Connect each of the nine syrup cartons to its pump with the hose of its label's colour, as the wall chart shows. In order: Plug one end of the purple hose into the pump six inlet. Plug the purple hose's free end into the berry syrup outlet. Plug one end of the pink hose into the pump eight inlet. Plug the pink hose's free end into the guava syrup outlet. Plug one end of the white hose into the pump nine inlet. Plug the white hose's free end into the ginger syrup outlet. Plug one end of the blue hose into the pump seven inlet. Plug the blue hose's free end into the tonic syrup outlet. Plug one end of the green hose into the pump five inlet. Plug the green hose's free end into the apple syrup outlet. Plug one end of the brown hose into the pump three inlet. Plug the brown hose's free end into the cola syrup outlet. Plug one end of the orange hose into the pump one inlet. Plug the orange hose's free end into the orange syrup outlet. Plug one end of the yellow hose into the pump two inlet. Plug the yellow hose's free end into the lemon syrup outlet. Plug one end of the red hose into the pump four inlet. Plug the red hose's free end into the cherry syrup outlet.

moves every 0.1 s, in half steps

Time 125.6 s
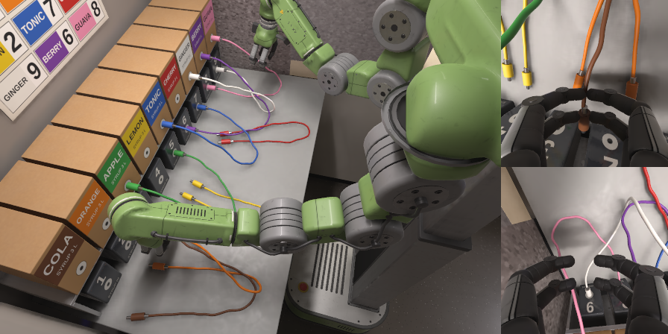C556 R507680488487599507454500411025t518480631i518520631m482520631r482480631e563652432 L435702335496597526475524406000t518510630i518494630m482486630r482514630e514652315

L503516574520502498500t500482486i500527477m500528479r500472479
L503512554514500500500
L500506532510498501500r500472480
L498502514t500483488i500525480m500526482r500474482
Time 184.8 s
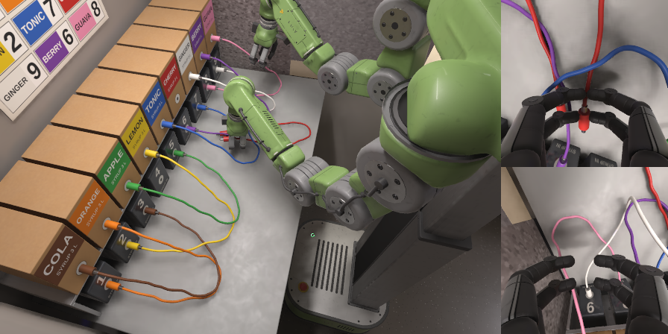C556 R507680488487599507454500411025t518480631i518520631m482520631r482480631e563652432 L482706420488598515505516401000t519510630i518494631m482486630r482514630e533664348

L507406495498504500500t500490494i500516489m500516491r500485491
L509396495496506499500t500488492i500518487m500518489r500482489
L512390497496506499500t500486491i500521485m500521487r500479487
L511390493494508499500t500485489i500523482m500523484r500477484
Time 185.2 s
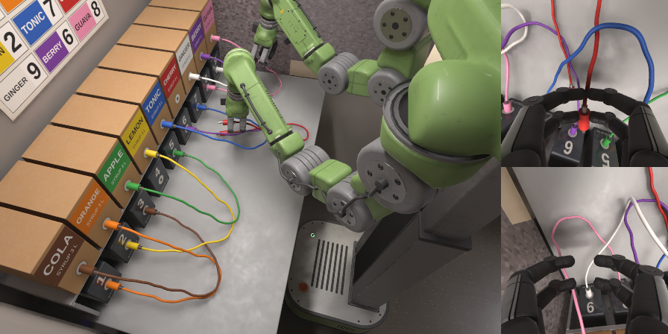C556 R507680488487599507454500411025t518480631i518520631m482520631r482480631e563652432 L484687419489598514501515401000t519510630i518494631m482486630r482514630e531657352

L505398473494512499500t500483488i500525479m500526482r500474482
L498410448494512499500t500482486i500527476m500528479r500472479
L490434421492512499500i500527477
L482458403492512499500
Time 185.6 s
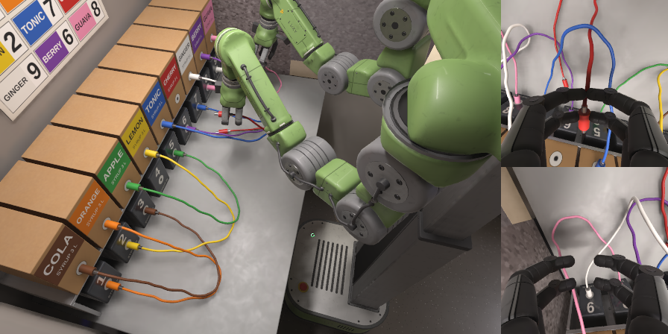C556 R507680488487599507454500411025t518480631i518520631m482520631r482480631e563652432 L483668407490599511491510401000t519509629i518494630m482486630r482514630e531645349

L475484394492512499500t499482487
L469506395492510501500
L460534408492512501500
L455558427492512499500m500528480
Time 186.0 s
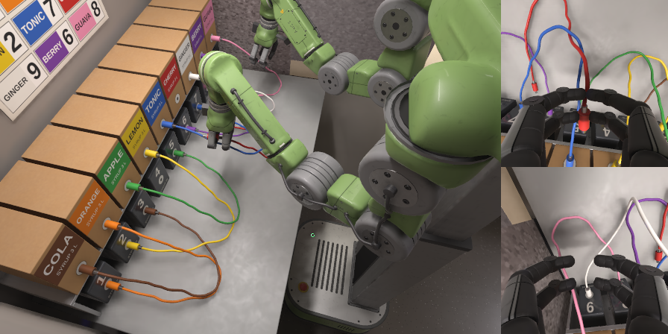C556 R508680488487599507454500411025t518480631i518520631m482520631r482480631e563652432 L475672387490599507483505402000t518509630i518494630m482486630r482514630e533644337

L454578457492512499500t500483488i500526479m500526482r500474481
L456590485492510501500t500486491i500522484m500522486r500478486
L452594502494510503500t500484489i500524481m500525483r500476483
L445588509492508503500t500482487i500526478m500527480r500473480
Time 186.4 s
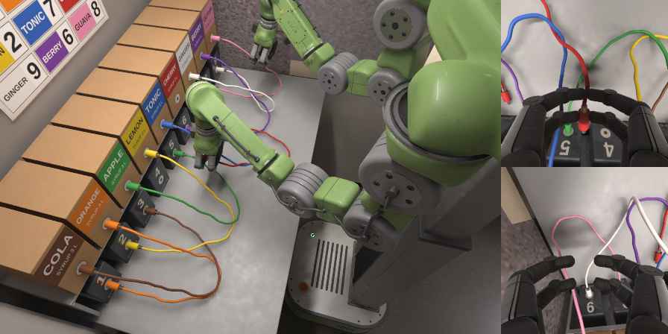C556 R507680488487599507454500411025t518480631i518520631m482520631r482480631e563652432 L465691384491600502475500403000t518509630i518494631m482486630r482514630e528654337

L430572505489506505500t500481486i500527476m500528479r500472479
L419556496483502508500
L421540467471500512500
L435528444461500513500
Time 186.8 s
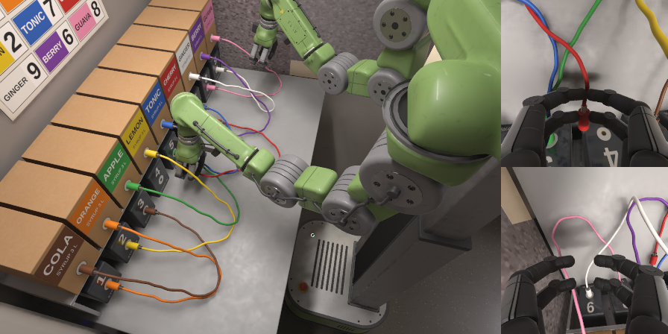C556 R507680488487599507454500411025t518480631i518520631m482520631r482480631e563652432 L448702380486598485474482405000t518509630i518494630m482486630r482514630e519654343

L454518441463500513500t501482486
L472512453473500509500i500527477
L485506474487500506500t500483487i500525479m500527481r500474481
L493502491494500503500t500485489i500523482m500524484r500476484
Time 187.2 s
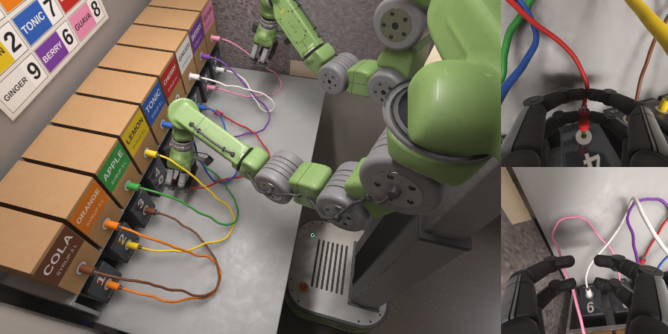C556 R508680488487599507454500411025t518480631i518520631m482520631r482480631e563652432 L442705373482594470475466409000t518509630i518495630m482486630r482514630e516652345

Lt500488492i500519487m500520488r500480488
L500498498t501486490i500522484m500523486r500478486
Lt500484488i500524481m500525483r500475483e502460498
Lr500476483
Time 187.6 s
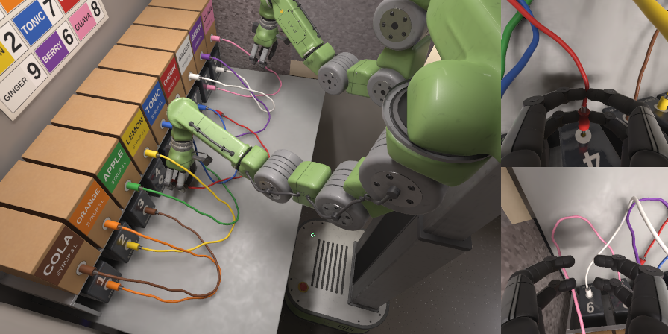C556 R507680488487599507454500411025t518480631i518520631m482520631r482480631e563652432 L441705372481593469475465410000t518509631i518495631m482486630r482514631e515652345

Lt500487491i500519486m500520488r500481488
L494498499500500498500t501491494i500514491m500515492r500486492
L486500502500500496500
L484498502500500496500t500489493i500516489m500516491r500484491
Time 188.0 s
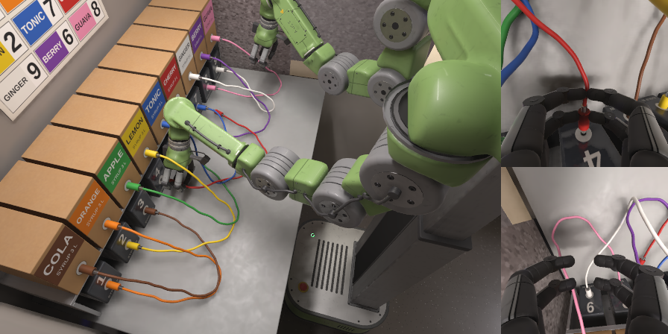C556 R507680488487599507454500411025t518480631i518520631m482520631r482480631e563652432 L439705373483593468475465410000t518510631i518494631m482486631r482514631e513651346

L488498501t500490494i500515490m500515492r500486492
L492498501500500500500t500489493i500516489m500516491r500484491
L492498499
L488496499t500487491i500519486m500519488r500481488
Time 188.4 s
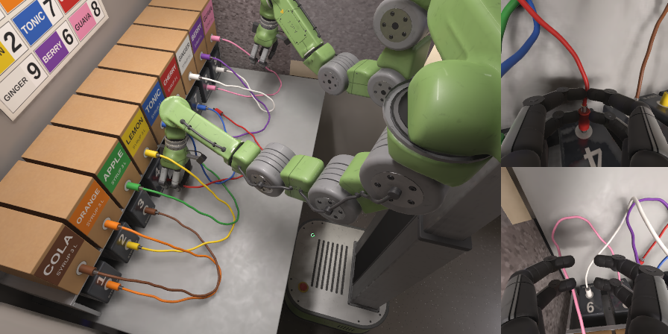C556 R508680488486599507454500411025t518480631i518520631m482520631r482480631e563652432 L438705373484593468475465410000t518510631i518494631m482486631r482514631e511649348

L486496502t500485490i500522484m500522486r500478486
L482498502t500484488i500524481m500524484r500476483
L482498502t500482486i500526478m500527481r500474480
L478494503t500480484i500528475m500529478r500471478
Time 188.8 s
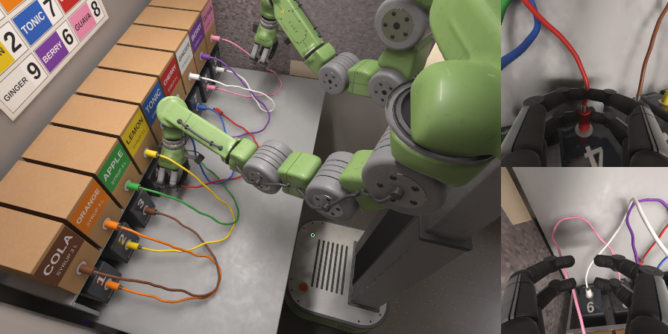C556 R508680488486599507454500411025t518480631i518520631m482520631r482480631e563652432 L436705374484593468475465410000t518509631i518495631m482487630r482514631e509647349

L474494505
hold
Lt501481485i500528476m500528479
L492494499
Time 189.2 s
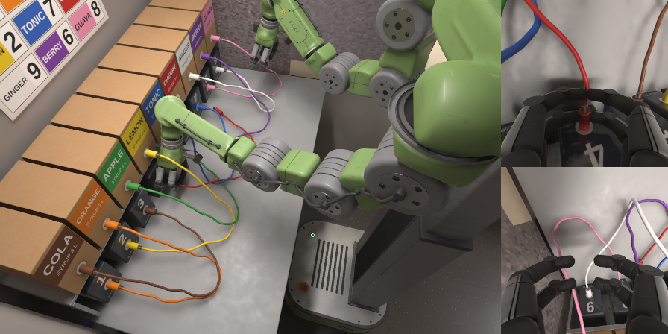C556 R508680488486599507454500411025t518480631i518520631m482520631r482480631e563652433 L435705374484593468475465410000t518509631i518495631m482487630r482514631e507646350

L500494496
L502494498
hold
hold
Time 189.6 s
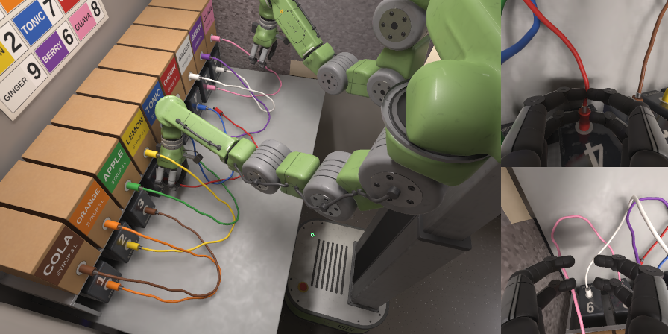C556 R507680488487599507454500411025t518480631i518520631m482520631r482480631e563652433 L435705374483593468475465410000t519509630i518495630m482487630r482514631e509647349

Rt500502500i500497500m500497500r500503500 L502496498t500481486i500527477m500528479r500472478
Rt500502499i500496499m500496499r500504499 Lt500487491i500519485m500521486r500478485
Rt500507496i500488494m500489494r500511494 L504496498t500500497i500500495m500506495r500493495
R501500492498502500500t500501499i500497499m500498499r500503499 L506492499502500500500t500510500i500487500m500495500r500505500
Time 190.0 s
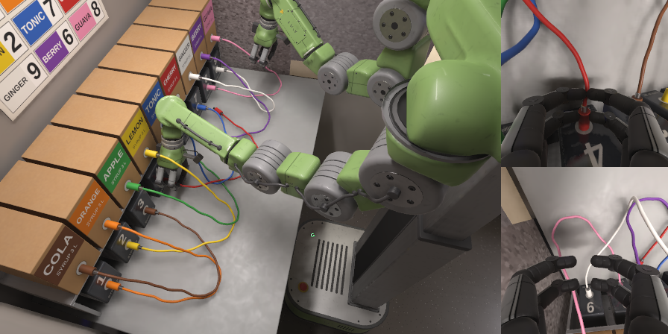C556 R507680488487599507454500411014t518484629i518514628m482514628r482486628e563652432 L435705374483593468475465410001t519510630i518493630m482486630r482514631e509647349

R498504468496508497500t500505497i500491496m500492496r500508496 L518472512506500499500t500511500i500484500m500493500r500507500
R495510440493514491500t500498502i500505503m500505503r500495503 L535454526514500498500t500511502i500485501m500492501r500507500
R492514416492516487500t500498502m500504503 L559462539528500495500t500504501i500492501m500495501
R490516406492520487500 L580476546541500491500i500498500m500499500r500501500
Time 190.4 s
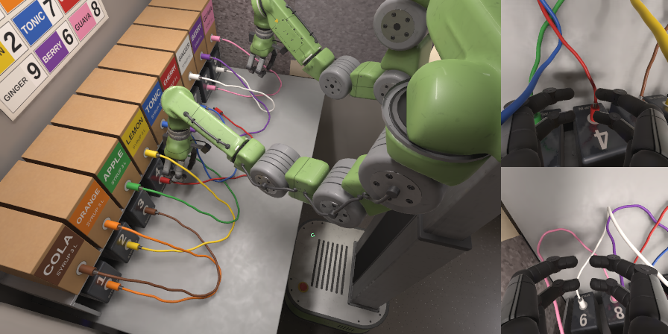C556 R506683475494600503445499416016t518483630i518515630m482516630r482484630e563652428 L445697382486597483474480406027t519521631i518478631m482479631r482521631e513649347

R490518403497520488500 L595478533539500491500i500501500
R490518401499520490500 L602472511529500492500i500502500
R490518401501520494500 L602464493518500496500
R492518402506520497500 L596456478510498497500
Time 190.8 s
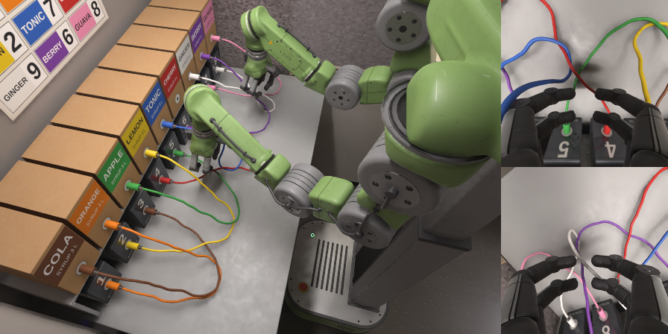C556 R503687454501600505433504426019t518482631i518517630m482517631r482483630e566653419 L465690384489599502475499403024t519521631i518480631m482480630r482520631e527656338

R494520402508520499500 L574456450504496498500
R492522404508522501500 L545462424500496500500
R492526404507522507500 L512474404498494500500e538468449
R490530406508520513500 L487488395498494498500e526470452
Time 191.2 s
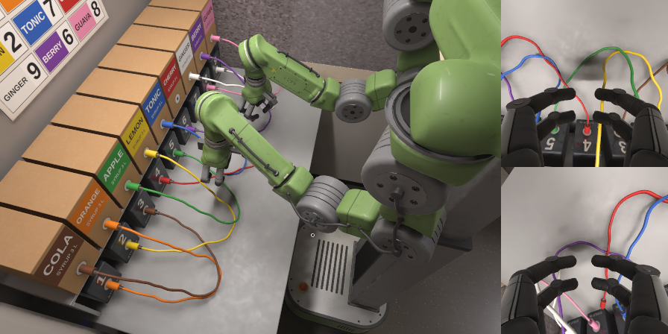C556 R501692436500599511423507437019t518482631i518517630m482517631r482483630e570659412 L473683370488599503478501402024t519521631i518480631m482480630r482520631e537653328

R491536412508520515500e511532489 L474496392498494498500e513484462
R495544424506520513500 L473498393498494498500
R497538446501516512500 L473494395498494498500
R502530466499510510500 L473498393498494496500e497476476
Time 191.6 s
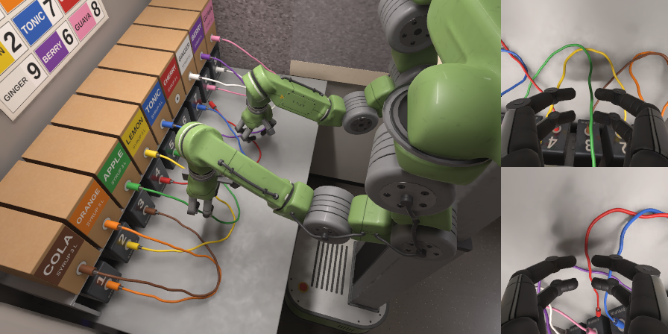C556 R499701419492598517414502449019t518482631i518517630m482517631r482483630e575668408 L465682344489599503482501402024t519521631i518480631m482480630r482520631e539651320

R500518486 L473496393497494492500
R500510498500502502500 L473494395497494492500
R500506502 L473496395
L473496395498496500500
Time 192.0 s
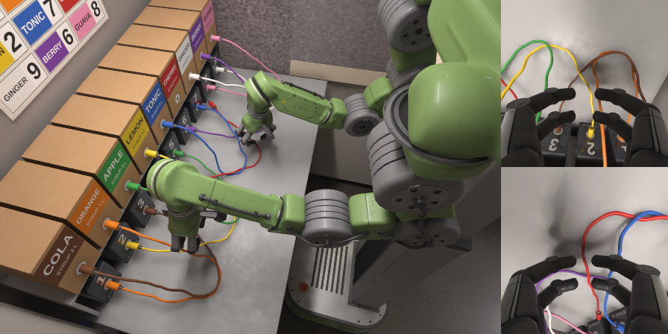C556 R499703418491598517413500451019t518482631i518517630m482517631r482483630e576670408 L459682321494600502486501401024t519521631i518480631m482480630r482520631e536646315

L475496394499494506500
L475494394499494512500
Re518456502 L475494394499494512500
Re518456500 L475494398499494508500
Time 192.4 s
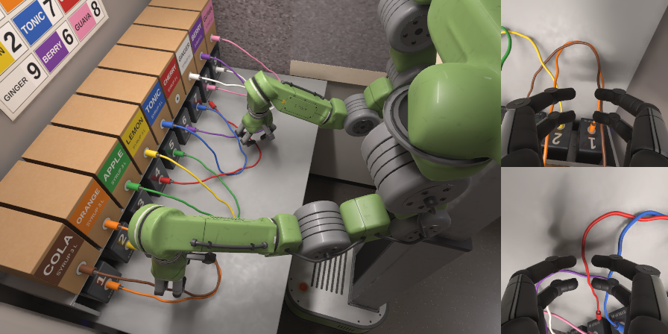C556 R499703418491598517413500451019t518482631i518517630m482517631r482483630e577670408 L453681298487599503490501400024t519521631i518480631m482480630r482520631e532646310

Re518456500 L479496416499494506500
Re518456500 L484496437
Re518456500 L494496467
Re518456502
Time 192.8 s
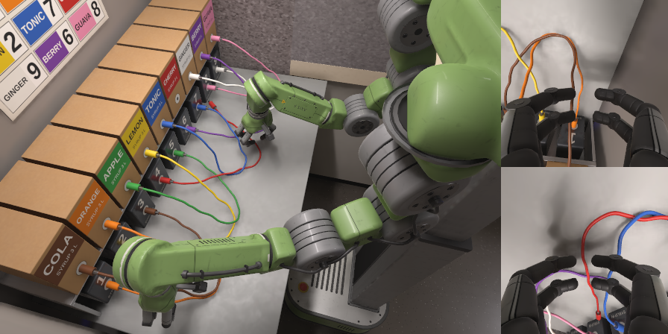C556 R499703418491598517413500451019t518482631i518517630m482517631r482483630e577670408 L449680287486599502492501400024t519521631i518480631m482480630r482520631e528646305

Re518456502
Re518456502 L502498502
Re518456500
Re518456500
R502500502 L502500504
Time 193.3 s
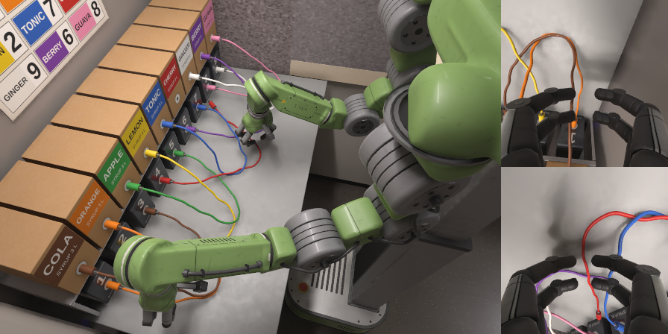C556 R499703418491598517413500451019t518482631i518517630m482517631r482483630e577670408 L450680287485599502492501400024t519521631i518480631m482480630r482520631e528646305

R502500504
L502498504
hold
hold
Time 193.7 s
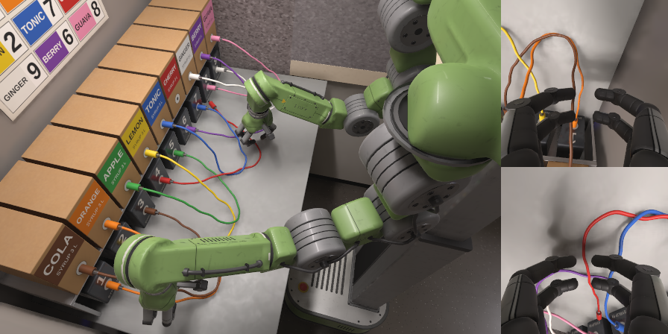C556 R499703418491598517413500451019t518482631i518517630m482517631r482483630e577670408 L450680287485599502492501400024t519521631i518480631m482480630r482520631e529646305

hold
R499524510500504500500
R497550521500506500500
R498554516498506502500
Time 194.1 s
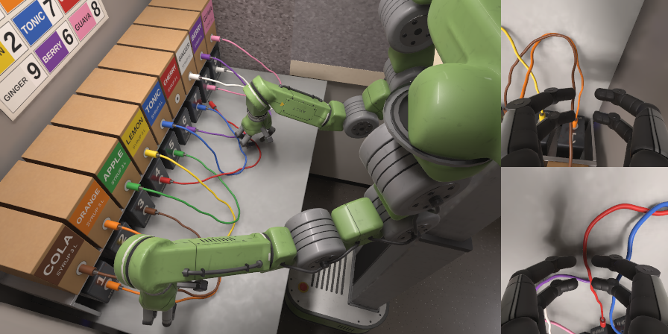C556 R499709420492598517412501453019t518482631i518517630m482517631r482483630e577672408 L450680287485599502492501400024t519521631i518480631m482480630r482520631e528646305

R501544508t500504500i500497500m500497500r500502500
R502526502t500506500i500495500m500495500r500504500
R502510502t500506500m500495500
Rt500504500i500495500m500495500r500505500
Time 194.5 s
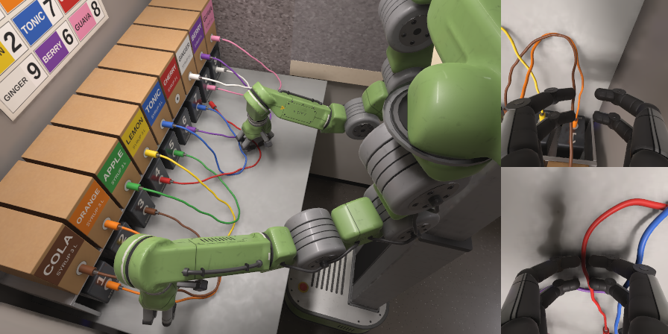C556 R498715421491598517411499454009t518488631i518513630m482513631r482486630e578674408 L450680288485599502492501400024t519521631i518480631m482480630r482520631e529646305

Rt500503500i500495500m500495500r500505500
Rt500503500i500495500m500495500
Rt500503500i500495500m500495500r500505500
Rt500504500i500495500m500494499r500505500
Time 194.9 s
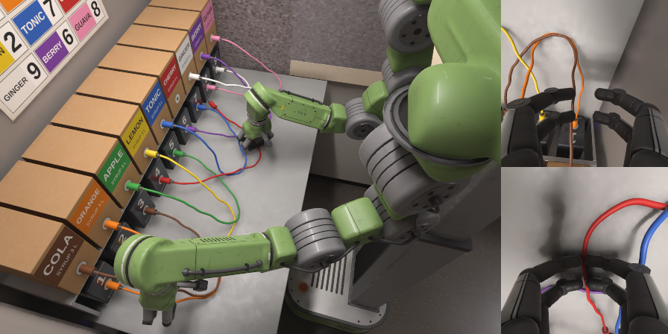C556 R498715421491598516411499454003t518490631i518509631m482509631r482491630e578674408 L450680288485599502492501400024t519521631i518480631m482480630r482520631e528646305

Ri500495500m500494500
Rt500500499i500494499m500494499r500505500
Rt500499499i500499499m500494499r500505500
Rm500496498r500506499
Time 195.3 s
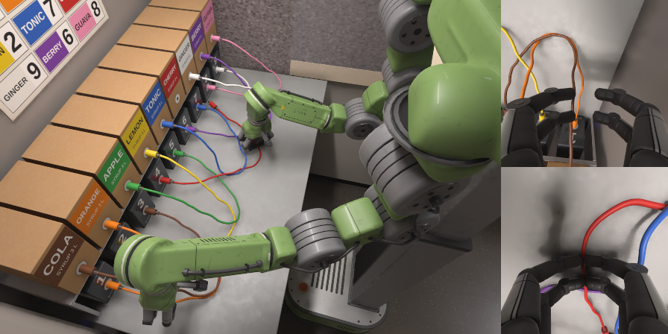C556 R498715421491598516411499454002t518489631i518507631m482507633r482493632e578674408 L450680287485599502492501400024t519521631i518480631m482480630r482520631e528646305

Rt500505497i500494496m500492495r500506496
R504500500t500512493i500483489m500481486r500517488
R514494482502498500500t500518488i500474480m500472476r500525478
R527486458502496500500t500519485i500472476m500470472r500528474
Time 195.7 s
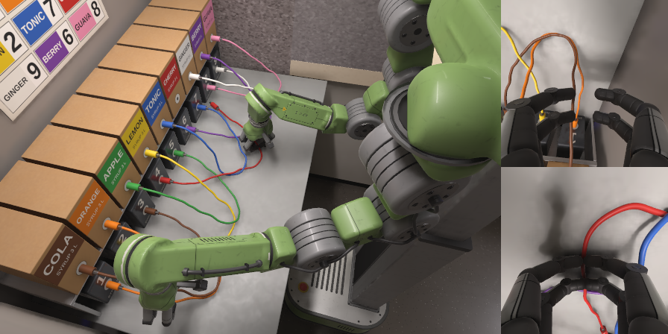C556 R500714419491598517412500453000t518491631i518507631m482504631r482496630e579674408 L449680288485599502492501400024t519521631i518480631m482480630r482520631e528646305

R537488441500494500500t500517488i500474480m500476480r500523481
R542494434498490500500t500514490i500479485m500481485r500519486
R539500441t500515490i500478484m500480484r500520485
R532502452500496500500t500517488i500476481m500477482r500522483
